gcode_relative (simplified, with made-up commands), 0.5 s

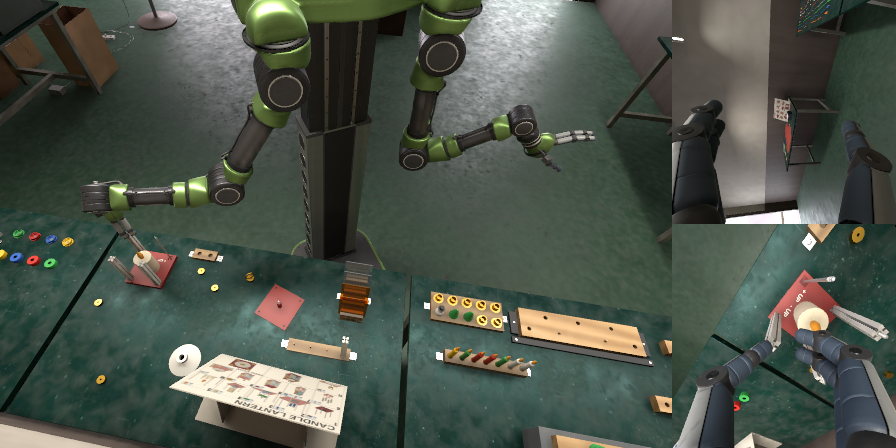R -54 -776 199, 2 0 -100, 98 22 2, 25, tips 0 -22 146, 12 20 146, -12 20 146. L 338 662 412, 49 86 -14, -7 -12 -99, 126, tips 0 75 145, 12 -74 147, -12 -74 147. Base. Camera 818 -401 1176, -53 24 -81, 38 92 3

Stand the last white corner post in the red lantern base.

T1 G91 G1 X102.5 Y90.6 Z7.2 A0.0 B0.3 C8.9 S24.4
T2 G91 G1 X0.5 Y0.6 Z-0.5
